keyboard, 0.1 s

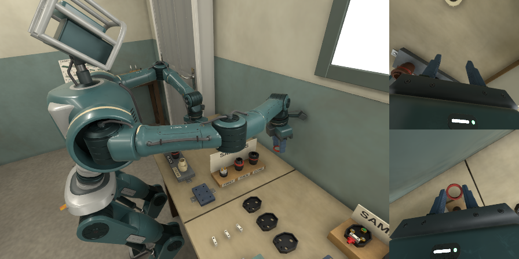R 314 496 623, 18 98 3, 17 0 -99, 39. L -27 523 758, 0 100 0, 79 -1 -61, 60. Base. Camera 598, -4 53 85, 100 8 0

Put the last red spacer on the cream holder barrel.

R> a12 r17 s1 e2 x6 L> d4 f3 w12 q4
